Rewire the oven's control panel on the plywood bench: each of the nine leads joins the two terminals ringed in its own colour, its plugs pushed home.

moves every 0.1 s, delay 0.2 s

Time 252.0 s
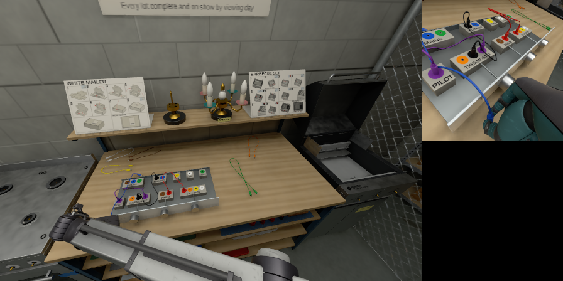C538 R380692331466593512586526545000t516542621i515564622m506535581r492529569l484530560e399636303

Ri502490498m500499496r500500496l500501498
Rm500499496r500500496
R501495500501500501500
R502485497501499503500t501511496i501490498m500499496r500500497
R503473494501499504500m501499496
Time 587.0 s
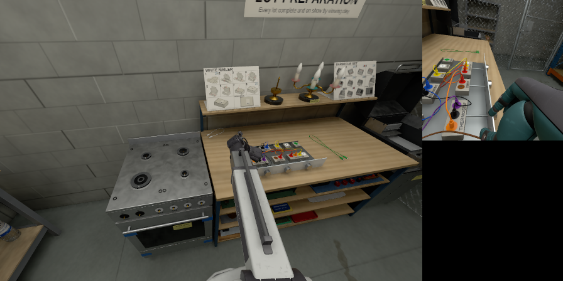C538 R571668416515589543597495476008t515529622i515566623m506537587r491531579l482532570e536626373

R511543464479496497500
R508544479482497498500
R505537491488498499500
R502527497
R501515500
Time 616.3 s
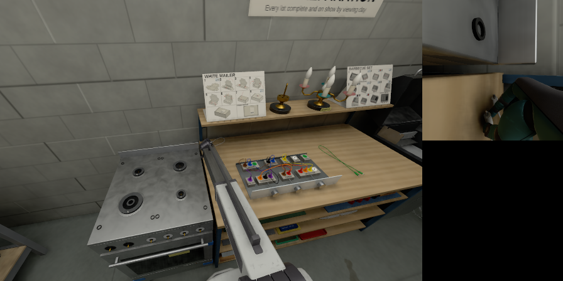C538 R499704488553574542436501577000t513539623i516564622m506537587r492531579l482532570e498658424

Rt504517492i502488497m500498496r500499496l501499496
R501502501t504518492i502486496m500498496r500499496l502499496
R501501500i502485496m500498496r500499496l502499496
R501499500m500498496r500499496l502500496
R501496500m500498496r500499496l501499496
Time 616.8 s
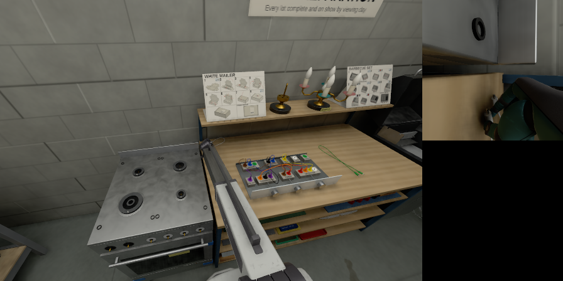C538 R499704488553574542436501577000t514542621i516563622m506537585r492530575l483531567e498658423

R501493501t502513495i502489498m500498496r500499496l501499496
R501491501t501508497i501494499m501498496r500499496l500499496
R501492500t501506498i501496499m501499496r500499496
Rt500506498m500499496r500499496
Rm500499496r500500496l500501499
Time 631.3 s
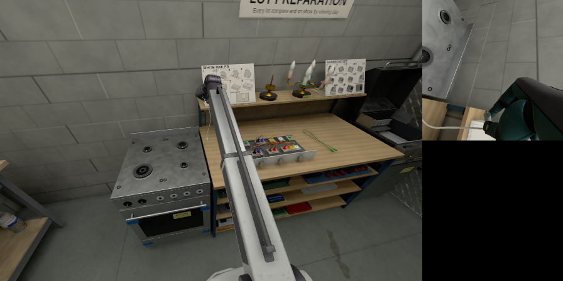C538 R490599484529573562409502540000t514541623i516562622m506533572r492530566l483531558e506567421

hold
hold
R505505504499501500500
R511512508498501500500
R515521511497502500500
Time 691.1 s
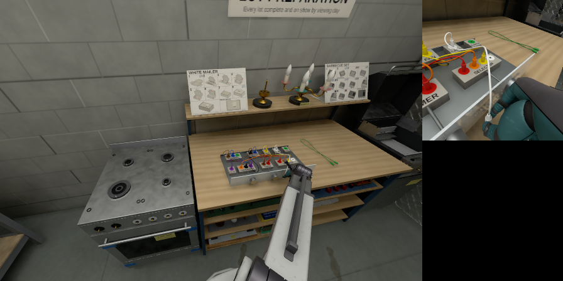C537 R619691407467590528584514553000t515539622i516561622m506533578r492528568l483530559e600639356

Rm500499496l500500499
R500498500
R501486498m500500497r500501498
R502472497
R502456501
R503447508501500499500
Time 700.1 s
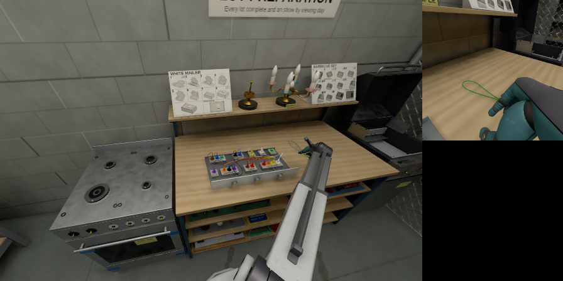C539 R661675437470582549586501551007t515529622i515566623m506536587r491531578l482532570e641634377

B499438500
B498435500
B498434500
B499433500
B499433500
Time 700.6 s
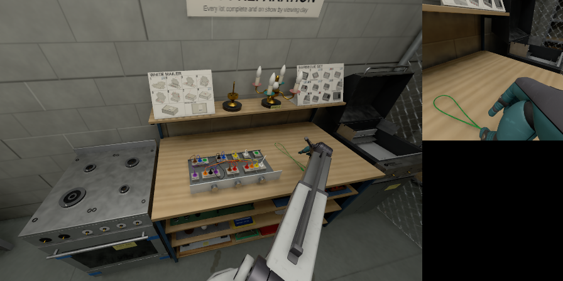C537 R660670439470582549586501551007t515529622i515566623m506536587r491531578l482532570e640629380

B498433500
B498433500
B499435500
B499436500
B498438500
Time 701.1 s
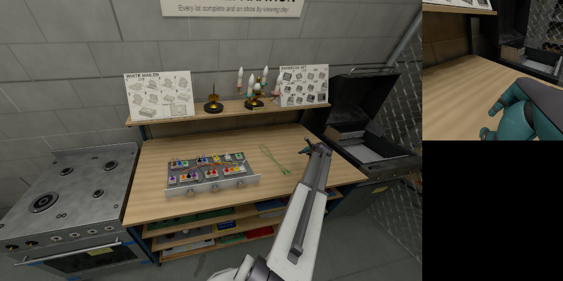C538 R656669440470582549586501551007t515529622i515566623m506536587r491531578l482532570e633628380

B498441500
B499445500
B499448500
B499452500
B499456500
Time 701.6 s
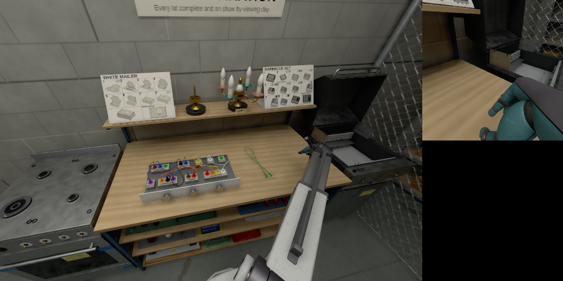C538 R655672438470582548585501552007t515529622i515566623m506536587r491531578l482532570e635631378

B499460500
B499465500
B499471500
B500476500
B500481500
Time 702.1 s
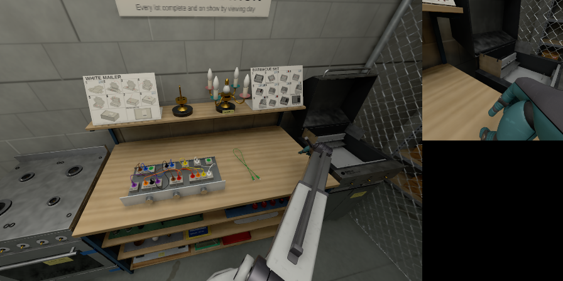C538 R657667439470582548586501552007t515529622i515566623m506536587r491531578l482532570e634625379

B500487500
B500493500
hold
hold
hold
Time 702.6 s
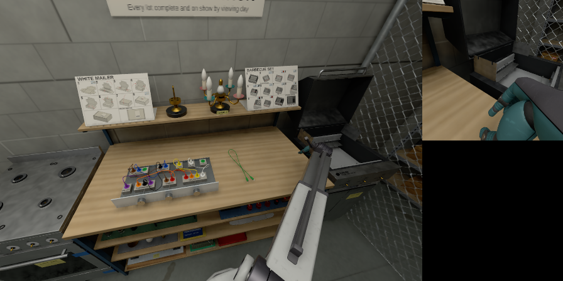C537 R652670441470582549586501551007t515529622i515566623m506536587r491531578l482532570e629629381

hold
R485502504496497499500
R468505507491494497500
R453510508485492495500
R442515507481490494500
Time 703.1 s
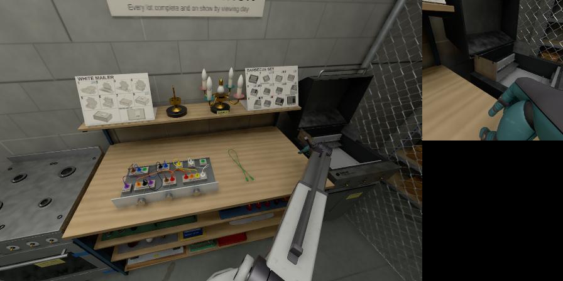C537 R650670441470583546585501553007t515529622i515566623m506536587r491531578l482532570e627628382

R437518503478490493500
R438519498476491491500
R438519493475492489500
R438519488474493487500
R440517482473494484500
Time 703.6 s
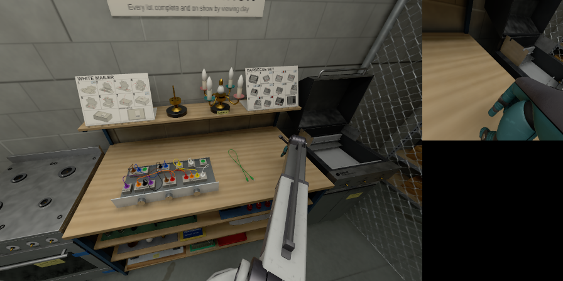C537 R618680441478597505575514564007t515529622i515566623m506536587r491531578l482532570e595627397

R442515477473496481500
R444511474474497478500
R447507472476498475500
R449502471479500473500
R451498471482500472500
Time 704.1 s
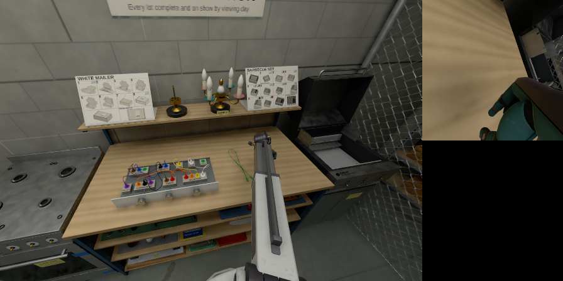C537 R588687428513590459576518562007t515529622i515566623m506536587r491531578l482532570e554635405

R456499474486500474500
R464503478490500477500
R478511486494501485500
R491517494496501494500
R498513499
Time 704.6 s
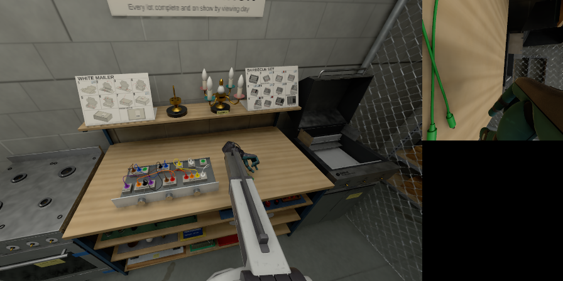C537 R568686414547564440580498560007t515529622i515566623m506536587r491531578l482532570e526647402

hold
hold
R501501500500500500500
hold
R501502501500501500500
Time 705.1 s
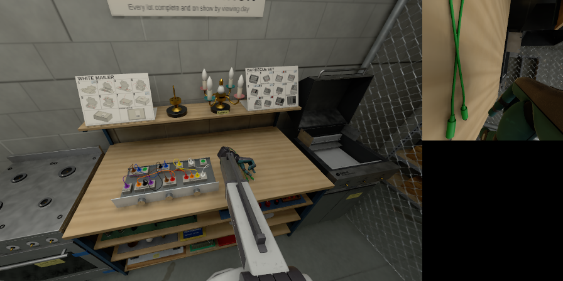C537 R566691412550559437580496560007t515529622i515566623m506536587r491531578l482532570e522653402

R502508503499507500500
R504515504498513499500
R505519505498516498500
R505519505498515499500
R503516504498509500500
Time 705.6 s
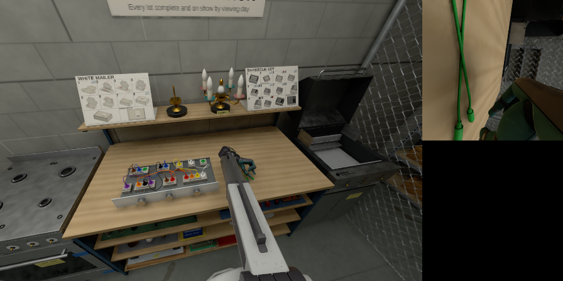C537 R567696413540557429588495546007t515529622i515566623m506536587r491531578l482532570e525659410

R502512502499503500500
R501508500
R500506500
R500506501
R501505501
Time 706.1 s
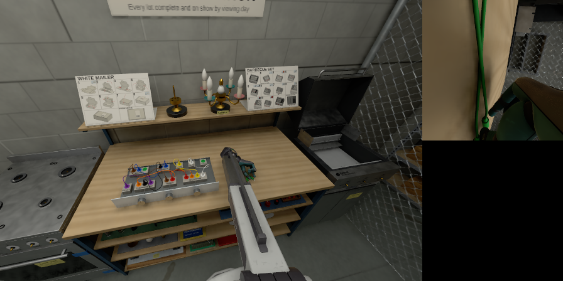C537 R568702414535556425592496539006t515529622i515566623m506536587r491531578l482532570e527665415

R501504500
hold
Rt505499501
Rt506499501i500501500
Rt505501501i500498500
Rt504505500i501495499
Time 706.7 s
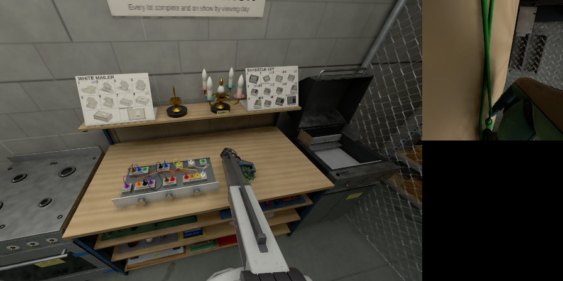C537 R568704414535556425592496539006t511530621i515566623m506536587r491531578l482532570e527666416

hold
Rt504506500
Ri500501500
Rt504505500
Rt504506500
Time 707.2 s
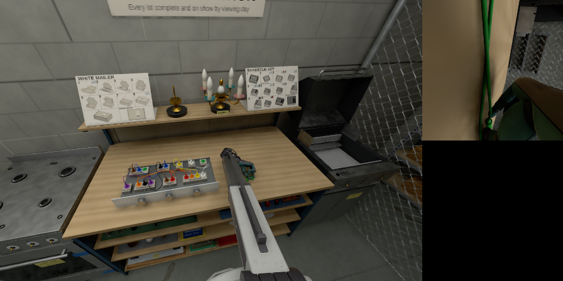C537 R568703414535556425592496539002t512532622i516563622m506536587r491531578l482532570e527666416

hold
Rt504506500i500505501
Rt504507500i500506501
hold
Rt504507499
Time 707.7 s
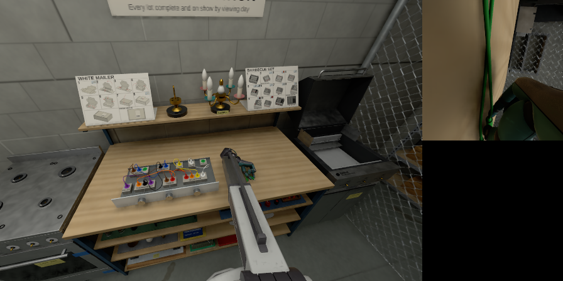C537 R568703414535556425592496539000t511536623i515565622m506536587r491531578l482532570e527666416

Rt505510496i501492499m500499499r500500499l501500500
Rt506516493i502484497m501498496r500499496l501499497
Rt506521491i503479496l502499496
R500501501t505518492m500498496r500499496
R500499501m500498496r500499496l502500496
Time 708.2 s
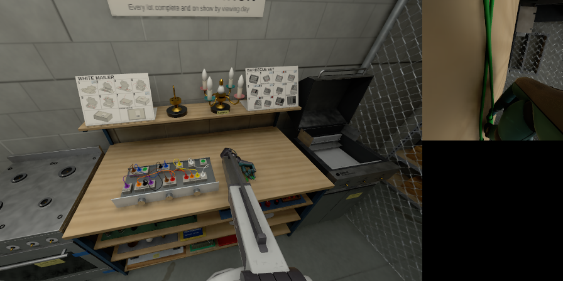C537 R568703414535556425592496539000t512540622i516565623m506537587r491531577l482532569e527666415

R500497500t504519492m500498496r500499496l501499496
R500494500m500498496r500499496
R500492500t503515494i500492498m500498496r500499496l501499496
R500492500t502511496i499497499m500498496r500499496l501500496
R500494501m500499496r500499496
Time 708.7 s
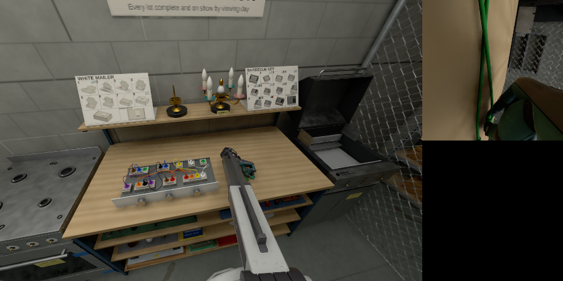C537 R568702414535556425592496539000t513540622i517561622m506536583r492529572l483531563e527665415

Rm500499496r500499496
Rt502510497i501494499m500499496r500500497l500501499
hold
Rt502509497m501499496r500501498
hold
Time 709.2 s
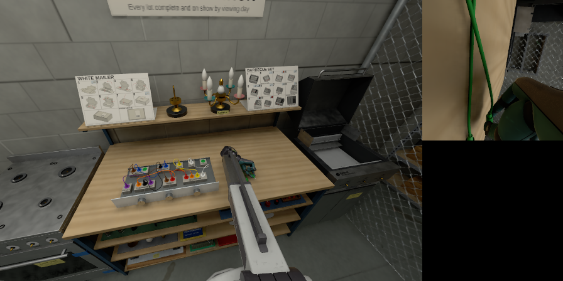C537 R568700414535556425592496539000t513541622i516563622m506536579r492528567l484531558e527663415

R501501500
Rt501509497m500499497r500501498
R501500500
hold
Rm500498498
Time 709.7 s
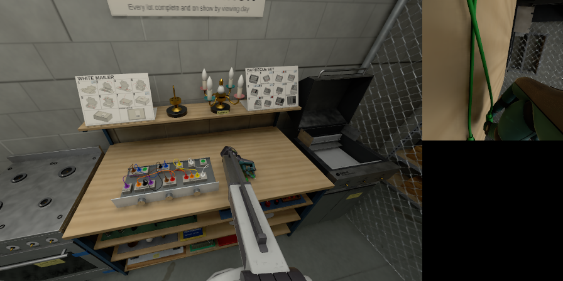C537 R568700414535556425592496539000t514541622i516563622m507535576r492529566l483531558e527663415

hold
R500502500
R500505500
R500507501
R501507501
R501506501
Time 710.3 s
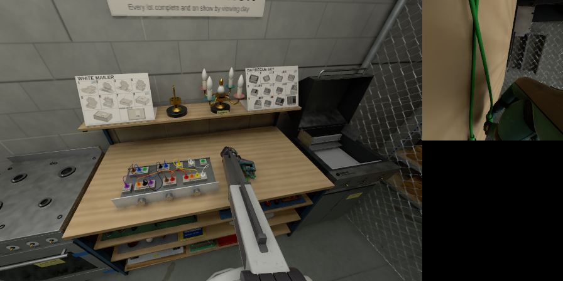C537 R568701414535556425592496539000t513541622i516563622m507534574r492530566l483531557e527664415

R500505500
hold
hold
Rt501511496i501491498m500499498r499500498
Rt502512495i502490498m500499497
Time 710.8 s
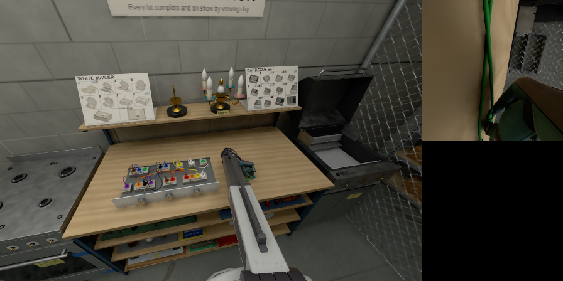C537 R568703414535556425592496539000t513541622i516563622m507534574r492530566l483531557e527666415

Rt502514494i502488497
Rt501507498i501494499m500499499r500500499l501500500
Rt500499500i499500500m500500501r501500500l501500500
Rl501500500
Rt500499500i500501500l500500501
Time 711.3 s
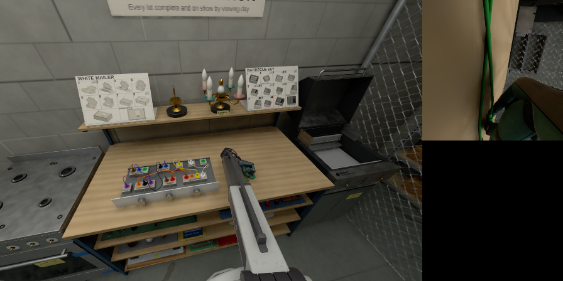C537 R568703414535556425592496539000t512542622i516564623m507533573r492529565l483531557e527666415

Rt500499500i500501500
Rt500499500i500502500r499500500
Rt501494500i500505500m500500501
Rt502488500i499508501m500500506r499501504l499501504
Rt503486499i499508500m500502506r499501506l500500508
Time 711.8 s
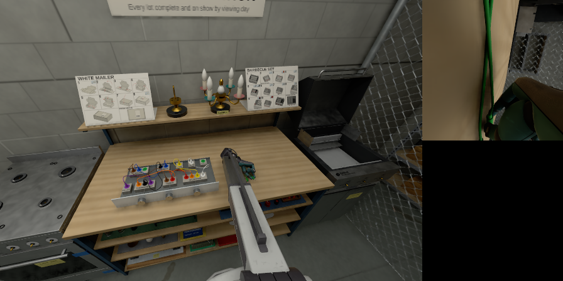C537 R568703414535556425592496539000t512539622i515566623m507534574r492529566l483531558e527666415

Rt504487499m500502510r499501506l500499508
R500495500t505490500i500500499r500501505l500500508
R499483500i500497500r500501503l500501504
R492476498502502501500t502500501i500496500m500501503r500501503l500502504
R481475495505505502500t499505501i500496500l500501502
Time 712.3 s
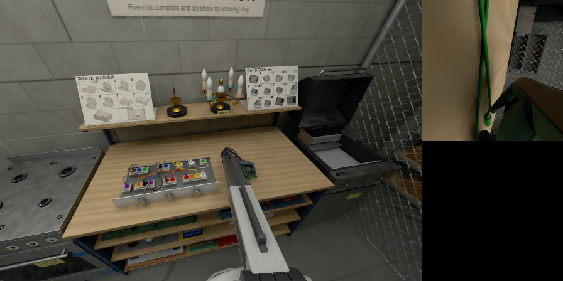C537 R568702414535556425592496539015t516524621i515573623m507536584r492531574l482531566e527665415

R476482493505505503500t498506501i500496500r500500502l500501502
R478489493504504503500i500497500l500500502
R486495495503503502500i500498500r500500501
R495498499501502501500
R499499501i500499500
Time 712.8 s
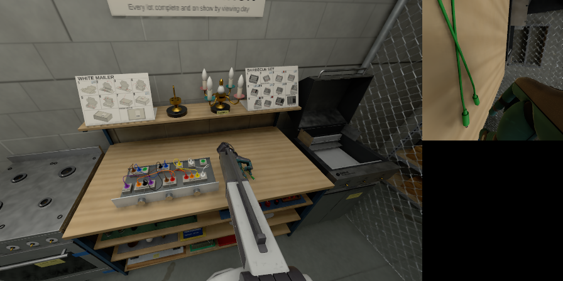C537 R558692410527563427595497532008t515528622i515567623m507536586r492531578l482532570e521653412

hold
hold
R501507500
R501514501
R500517501
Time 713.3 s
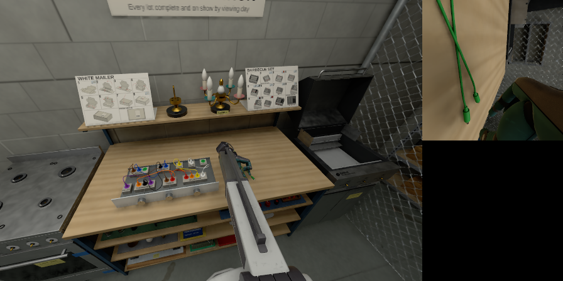C537 R557692410526563427595497532008t515528623i515566623m507536586r492532578l482532570e521653412

R500517501
R500515500
R500511500
R501508500
R501507501
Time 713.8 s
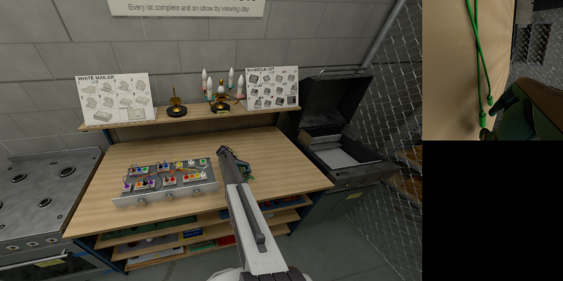C537 R557701410526563427595497532008t515528623i515566623m507536586r492532578l482532570e521660412

R500506501
R500505501
Rt503500500
hold
Rt505500500
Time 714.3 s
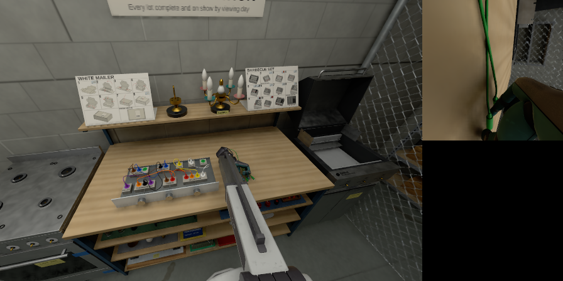C537 R557703411526563427595497531007t511529622i515566623m507536586r492532578l482532570e521662413

Rt506500500
Rt505502500i500498500
Rt504505500i501495499
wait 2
Rt503506500i500499500
Ri500501500
Rt503506500i500500501
Rt503506500i500499500
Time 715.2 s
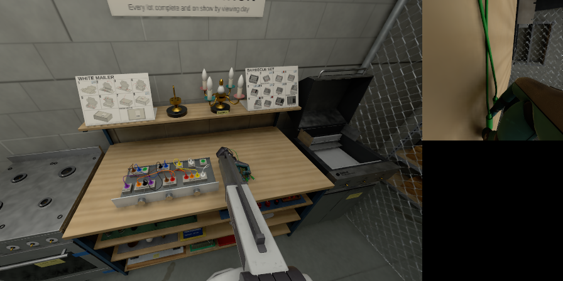C537 R557703411526563427595497531003t511532622i515564622m507536586r492532578l482532570e521662413

Rt504506500i500499500
R501502500499499501500t503506500i500498500
Rt504507499i501495499
R501502500500500500500
Rt504507499
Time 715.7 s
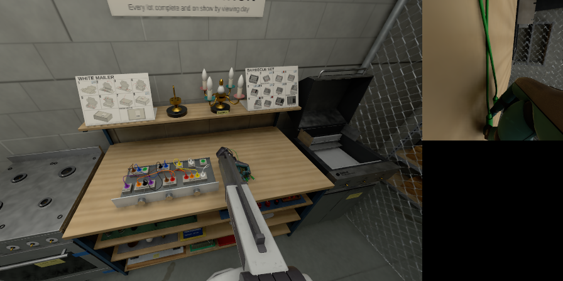C537 R557703411526562426595498532000t512537623i515564623m507537586r492532578l482532570e521662413

Rt503506499i500499500
Rt504506498i500501500
Rt505512495i501494499m500498497r500499497l501500498
Rt505518492i502487497m500498496r500499496l502499496
Rt505518492i502485496m500498496r500499496
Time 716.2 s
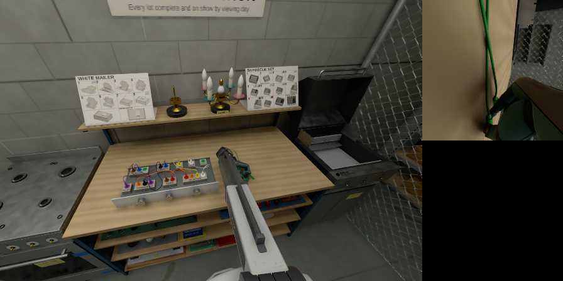C537 R557703411526562426595498532000t512538623i516563622m507537587r492532578l482532570e521663413

Ri502485496m500498496r500499496l502500496
R500501500m500498496r500499496l502500496
R500499500m500498496r500499496
R500497500i503485496m500498496r500499496l501499496
R500494501t503513495i502488497m500498496r500499496l500499496
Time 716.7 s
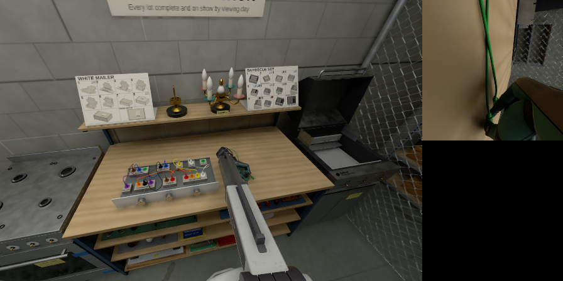C537 R558703411526563427595497532000t513541621i516563622m506537583r492530573l484531564e521662413

R500492501t502508497i501493498m500499496r500499496
R500491500t501506498i500495499m500499496r500499496l500500498
Rm500499496r500500496l500501499
Rm500499496
R501500501m500499496
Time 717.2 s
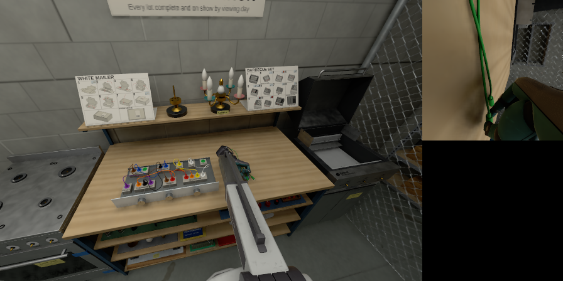C537 R557700410526563427595498532000t513541622i516563622m506536579r492529568l483530559e521659412

hold
Rm500499497r500500497
R500500500
R500491500501500501500
R501476500504500501500m501498499
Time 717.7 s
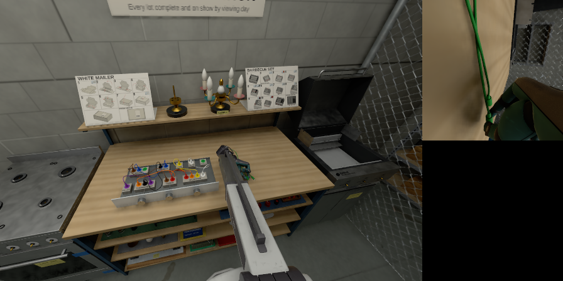C537 R558699411526563427595498532000t513540622i516563622m506534573r492529565l483531558e521659413

R504458500507501506500
R508443501508502515500
R512434501509501522500t501508497i501492498m500500499
R513432501510499525500t501510497i501491498m500500498l501500500
R514431501511498525500t501511496i501489498
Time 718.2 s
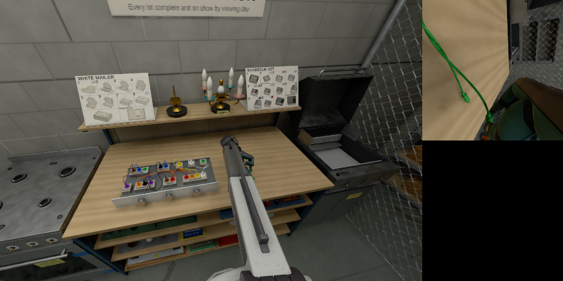C537 R560676411511575435594513531000t513540622i516563622m507533573r492529565l483531558e530630408

R513431501511496524500t502513495i502488497
R512432501512494523500t502515494i502486496m500499498
R512432501514492522500t503515494i502485496
R512432501515491520500i502486496
R511433501515490518500
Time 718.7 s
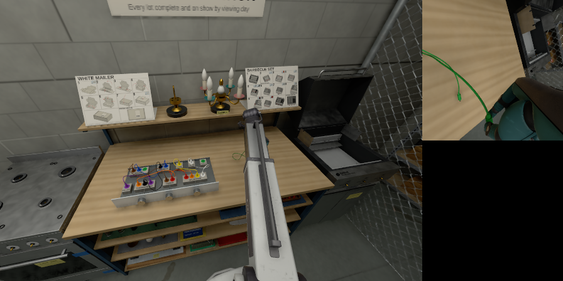C537 R565643412482585451580541544000t512541622i516562622m507533571r492529565l483531557e548596399

R511433501516489517500
R511433501516488515500
R511433502517487514500
R511433502517486513500
R510434502517486511500
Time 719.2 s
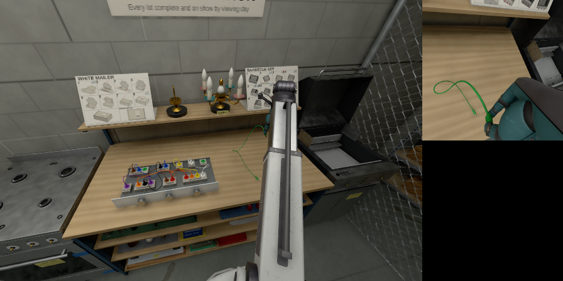C537 R570602413461589474551544574000t512540622i516561622m507533571r492529565l483531557e572557383

R509434502518486510500
R508433502518485509500
R507433501518485508500
R505437501517486506500
R502442501515488504500
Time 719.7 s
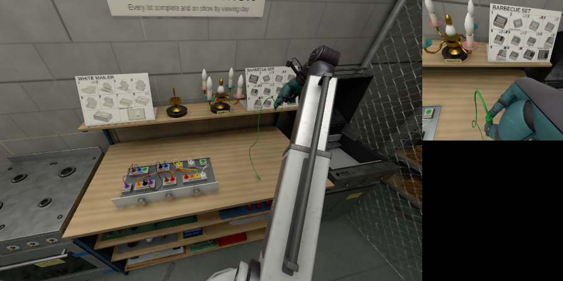C537 R574569414452587490524524594000t512540622i516561622m507533571r492529565l483531557e584536374

R500450502512491503500
R500460502508496501500
R500470502505499500500
R499478502503500499500
R499487502
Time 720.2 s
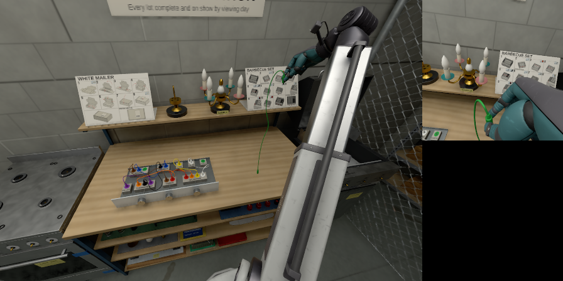C537 R575541414449586502508502600000t512540622i516561622m507533571r492529565l483531557e592516369

R499495502t504513495i502489497r499500498
Rt503508497i501495499
Rt503506498i501496499
Ri500496499m500500501r500501499l500500501
Ri500495499l500500502
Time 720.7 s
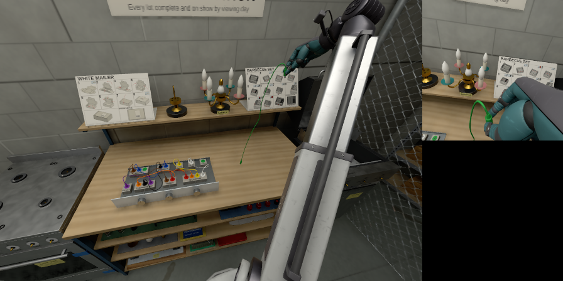C537 R575536414450587504508500600000t512540622i516563622m507533571r492529564l483531557e592511368

hold
R499500502
hold
R499500502
hold
